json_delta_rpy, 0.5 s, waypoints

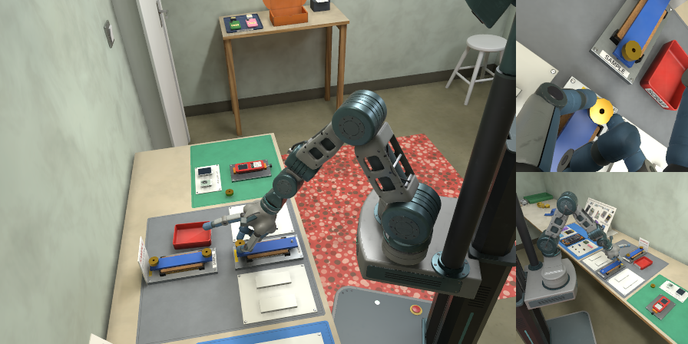R 506 155 71, 54 19 -82, 33 -95 0, 23, tips 0 -22 158, 119 0 143, 0 21 158, 23 0 98. Base. Camera 147 935 1004, 27 -74 -62, -96 -28 -8

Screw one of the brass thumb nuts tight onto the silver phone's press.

{"arm": {"position": {"x": 1.1, "y": -0.5, "z": -10.7}, "grip": 0.05, "thumb": {"thumb_x": 0.0, "thumb_y": 7.6, "thumb_z": -3.1}, "index": {"index_x": -0.2, "index_y": 0.0, "index_z": 0.1}, "middle": {"middle_x": 0.0, "middle_y": -10.4, "middle_z": -4.4}, "ring": {"ring_x": -0.1, "ring_y": 0.0, "ring_z": 0.0}}}
